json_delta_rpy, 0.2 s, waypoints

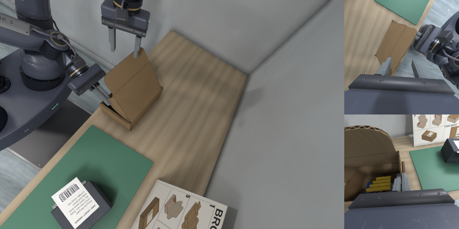R 424 144 914, 84 -5 -53, -7 -100 -2, 2. L 416 252 1073, 3 -14 -99, -92 -39 3, 57. Base. Camera 651 -56 1461, -2 47 -88, 84 48 24

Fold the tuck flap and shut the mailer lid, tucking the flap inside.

{"right": {"position": {"x": 0.1, "y": 0.1, "z": 0.2}, "rotation": {"roll": 0.2, "pitch": -0.3, "yaw": 0.0}, "grip": 0.00}, "left": {"position": {"x": 18.3, "y": -14.1, "z": -3.9}, "rotation": {"roll": 1.8, "pitch": 3.5, "yaw": -7.5}, "grip": 0.58}, "base": {"forward": 0.1, "left": 0.0, "turn_left": 0.0}}
